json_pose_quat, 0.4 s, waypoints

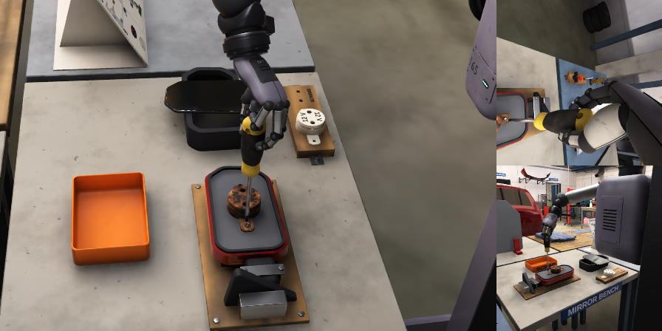R 457 16 240, 25 16 -96, -54 84 0, 26, tips 12 17 104, 20 55 105, 5 56 105, -8 36 46. Base. Camera 665 871 969, -17 -73 -67, -98 18 6
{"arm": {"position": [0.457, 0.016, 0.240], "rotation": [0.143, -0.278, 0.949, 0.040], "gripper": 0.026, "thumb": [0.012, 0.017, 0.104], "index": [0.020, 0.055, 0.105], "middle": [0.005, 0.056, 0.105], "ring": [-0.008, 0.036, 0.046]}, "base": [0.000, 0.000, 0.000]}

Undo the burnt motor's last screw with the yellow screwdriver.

{"arm": {"position": [0.456, 0.016, 0.232], "rotation": [0.143, -0.288, 0.946, 0.038], "gripper": 0.011, "thumb": [0.014, 0.044, 0.095], "index": [0.018, 0.042, 0.101], "middle": [0.005, 0.045, 0.101]}, "base": [-0.001, 0.000, 0.000]}
